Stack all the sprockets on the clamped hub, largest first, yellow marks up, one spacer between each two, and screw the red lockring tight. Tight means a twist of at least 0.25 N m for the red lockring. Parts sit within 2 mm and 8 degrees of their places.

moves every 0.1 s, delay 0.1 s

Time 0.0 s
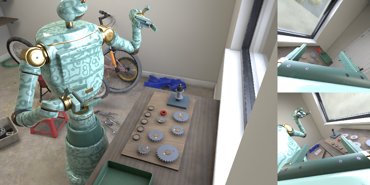C534 R448648474574507567565520426110e354681469 L516601576531508405413462468110e494665651

hold
R499496501e492490494 L499496501
R499489501e482473486 L498488502e499490501
R499482501e478460482 L498481502e498482503
R499481500e480457484 L500481500e494478507
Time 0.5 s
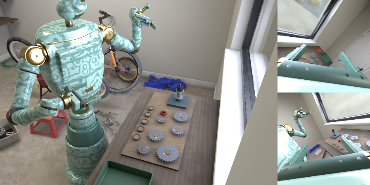C534 R448644474574507567565520426110e351676467 L516598576531508405413462468110e494663651

R500485499e485463488 L502485499e493481508
R500492499e489474490 Le495489505
Re494488494
hold
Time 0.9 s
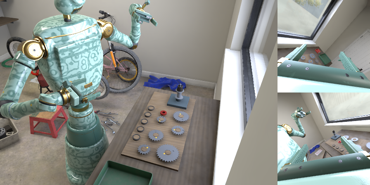C534 R448639474574507567565520426110e344661461 L516593576531508405413462468110e492656654

R500499500
hold
hold
B502496496
B507489489
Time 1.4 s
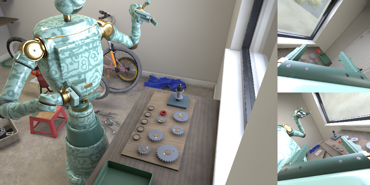C534 R448639474574507567565520426110e343660461 L516593576531508405413462468110e492656654

L499499497 B513479480
B518470471
B522462462
B525456456
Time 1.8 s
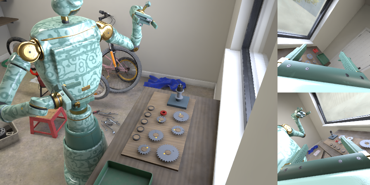C534 R441639463578507563560519423110e335660455 L515593561526508404412462473110e494656639

B528451452
B530448450
B530447449
B529448450
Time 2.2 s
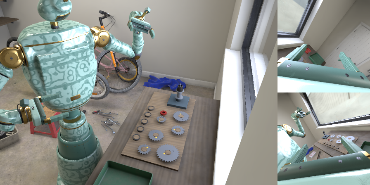C534 R420639435586507551549520415110e314660442 L506593522513508401409462485110e497656603

B527451453
B525457458
B521464465
B516473473
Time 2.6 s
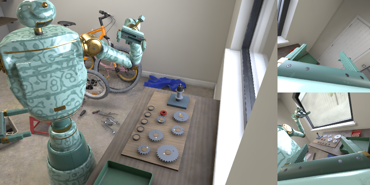C534 R394639410592507539537520409110e291660432 L492593484499508400408462498110e495656567

B511482483
B505492492
hold
hold
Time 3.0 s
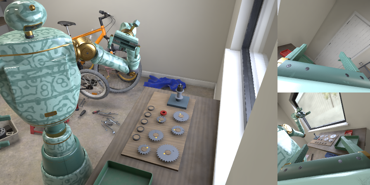C534 R383640401594507534532520407110e281660429 L484593470493508401408462503110e492656552

hold
hold
hold
hold
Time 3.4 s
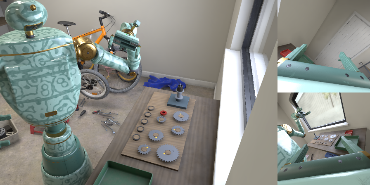C534 R383639402594507534532520407110e281660429 L485593470493508401408462503110e492656552

L498498501499502500500
L495497499498504500500
L493495498498505501500e501500500
L490493498497507501500e501499501
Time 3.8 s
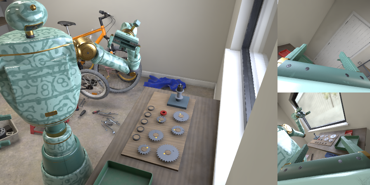C534 R383639402594507534532520407110e281660429 L484592470490506401408462507110e492656551

L488491499495509501500e500499500
L487489499494511502500e500501499
L486487499493512504500e501501498
L485484501491513505500e501501498
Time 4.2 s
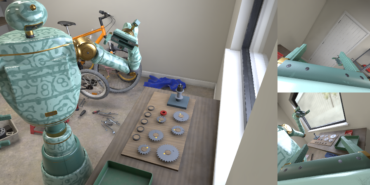C534 R383639402594507534532520407110e281660429 L479589470478501403410461520110e493656551

L486480503490514506500e501501498
L488477504488515508500e501500497
L490474506487515510500e501501497
L495471508486514513500e501501496
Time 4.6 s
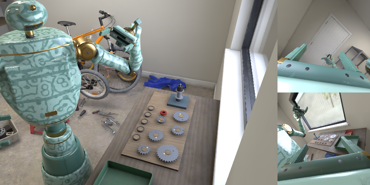C534 R383639402594507534532519407110e281660429 L473581470459485410421457544110e493655550

L501469509485514515500e501501496
L509468510485513518500e501501496
L518467510485511521500e501501496
L527468508486509524500e501501495
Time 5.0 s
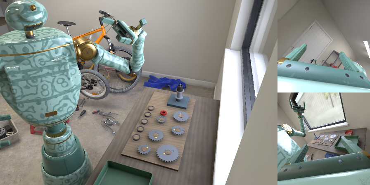C534 R383639402594507534532520407110e281660429 L473568474448458426442453567110e494655549

L537471506487508528500e501501495
L547476501490506531500e501501495
L556484495493503533500e501501495
L563493489496502534500e501501495
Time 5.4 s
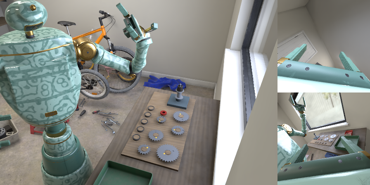C534 R383639402594507534532520407110e281660429 L487555476462429441471449581110e495655547

L567505483500501536500e501501496
L569517476505500537500e501501496
L567531468509501537500e501501496
L562544463513501537500e501500495
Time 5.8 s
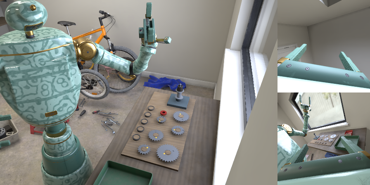C534 R383639402594507534532520407110e281660429 L514555469500419442501442581110e496655545

L555557458518502535500e501500496
L548570454523502534500e502501494
L540587449530501530500e502501489
L533599449537499523500e503503484
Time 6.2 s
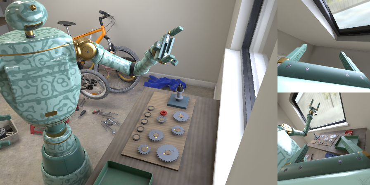C534 R383639402594507534532520407110e281660429 L541582448537451421540431561110e497655542

L524603454543499513500e504502478
L516600463546501505500e505501475
L507594472546505500500e505498474
L499588480545510497500e505496474
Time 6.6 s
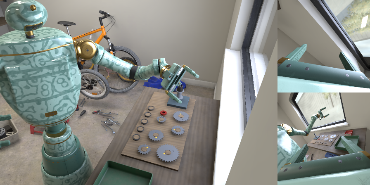C534 R383639402594507534532520407110e281660429 L551624429542511410550415513110e498655532

L492580489543515495500e505494475
L487571496541519495500e505493476
L484561502538522495500e505492476
L483552508536524495500e505491477
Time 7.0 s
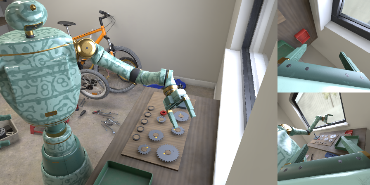C534 R383639402594507534532520407110e281660429 L549653424529555422541419458110e499654524

L484543513532525496500e504490479
L485535516529525497500e503490480
L487527517527525497500e503490481
L490521518524525497500e503491482
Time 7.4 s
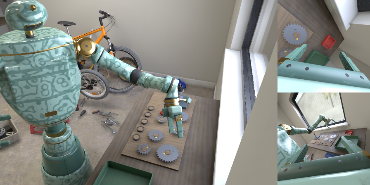C534 R383639402594507534532520407110e281660429 L543673428512585449512448415110e501650515

L493515519521524498500
L494510518519522499500
L496506517516520500500
L498504515514517500500
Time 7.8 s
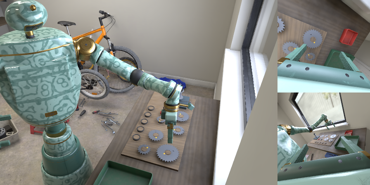C534 R383639402594507534532520407110e281660429 L539681436503597477478478405110e502646509

L499502513512515500500
L500501511510512500500
L501500509507510500500
L500499507505507501500
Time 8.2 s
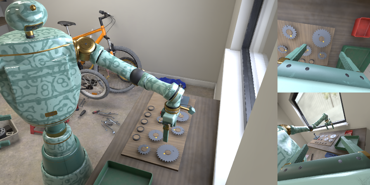C534 R383639402594507534532520407110e281660429 L539682441501600495457495410110e502644505

L500499504503504501500
hold
hold
hold
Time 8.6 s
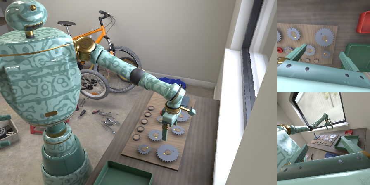C534 R383639402594507534532520407110e281660429 L539682443500600500451499413110e502643503

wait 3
L499499501
hold
hold
L500506498500500500466
L501514497
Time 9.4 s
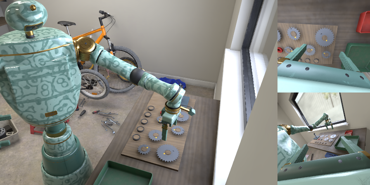C534 R383639402594507534532520407110e281660429 L539682443500600500451500413110e502643504

L501528498
L500540500501500499500
L499547501
L499548501
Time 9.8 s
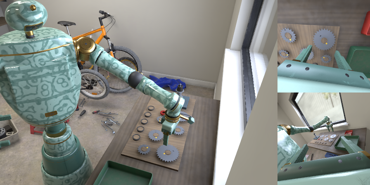C534 R383639402594507534532520407110e281660429 L539698442500600501450501413076e498648501

L500537501
L500522500
L499511501
L499505501
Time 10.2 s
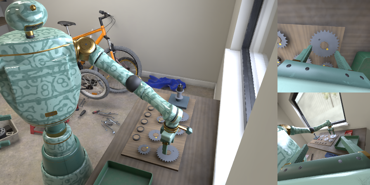C534 R383639402594507534532520407110e281660429 L540710442500600501450501413076e496651500

hold
hold
hold
L500500500
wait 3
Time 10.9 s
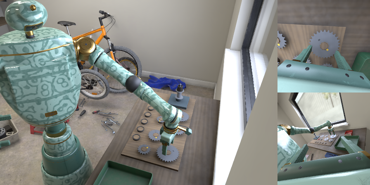C534 R383639402594507534532520407110e281660429 L540710442501600501450501413076e496652500

L500503500
L501507499499501499500
L501513499
L501517499498500499500
L501514499
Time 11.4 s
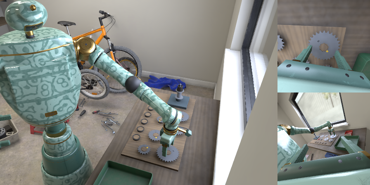C534 R383639402594507534532520407110e281660429 L540714442501600500450501414076e495652499

L500509500499498499500
L499504500500489499500
L499503501500478500500
L500503500500465500500
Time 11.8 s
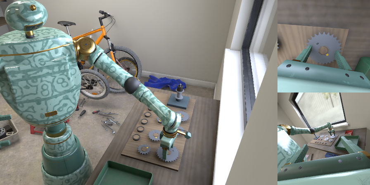C534 R383639402594507534532519407110e281660429 L540717441503600498459499409076e494653499

L500503500500456500500
L500503500500452500500
L499503500500451500500
L499503501500451500500
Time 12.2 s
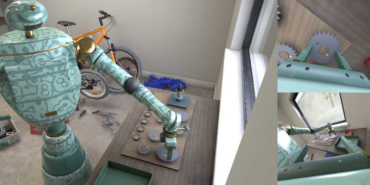C534 R383639402594507534532520407110e281660429 L540717441502600498512498401076e494654499

L499503501500451500500
L499503500500451500500
L499503499500451500500
L499503500500451500500
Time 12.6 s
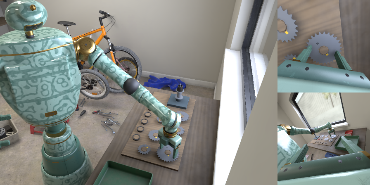C534 R383639402594507534532520407110e281660429 L540717442502600498574497433076e493655498

L499503500500451500500
L499503500500451500500
L499503500500452499500
L499503500500460499500
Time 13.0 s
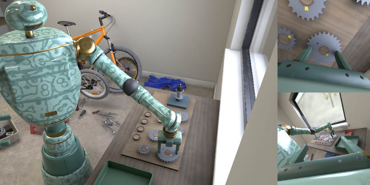C534 R383639402594507534532520407110e281660429 L540717441502600498600498498076e492655497

L499503500500470500500
L499503500500483500500
hold
hold
